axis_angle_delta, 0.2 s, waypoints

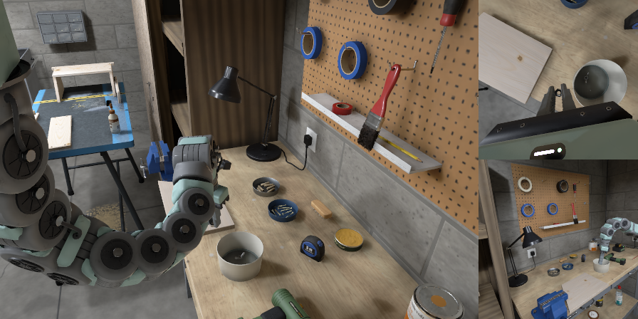R 501 343 117, 12 11 -99, 65 -76 0, 15. Base. Camera 295 -482 826, 29 82 -50, 94 -33 0

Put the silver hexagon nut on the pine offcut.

position: -1.2 5.6 -0.7; rotation: 0.05 -0.12 0.99 5.5; gripper: 0.0
base: 0.0 0.0 0.0
